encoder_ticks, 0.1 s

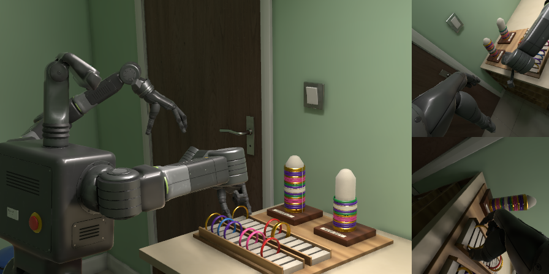R joints 97 11 -101 76 -131 99 -113, 597 -121 53, -12 -53 -84, 97 -22 0, 41, tips 15 8 125, 15 86 126, 6 43 71, -10 40 63, -21 39 57. L joints 105 39 -66 84 92 -83 4, 565 156 294, 0 -1 -100, -73 68 0, 96, tips 15 12 123, 21 -106 124, 4 -106 125, -13 -107 122, -28 -104 102. Torso joints 215. Base. Camera -743 -1186 691, 73 65 -22, 66 -75 -3
3146,2176,896,2915,555,3178,764,41,15,8,125,15,86,126,6,43,71,-10,40,63,-21,39,57,3248,2496,1300,3006,3090,1104,2096,96,15,12,123,21,-106,124,4,-106,125,-13,-107,122,-28,-104,102,215,0,0,2048

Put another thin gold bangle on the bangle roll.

3149,2176,897,2917,557,3180,763,26,16,20,124,16,74,125,6,43,69,-10,40,60,-21,40,55,3248,2495,1300,3006,3090,1104,2096,96,15,12,123,21,-106,124,4,-106,125,-13,-107,122,-28,-104,102,215,0,0,2048
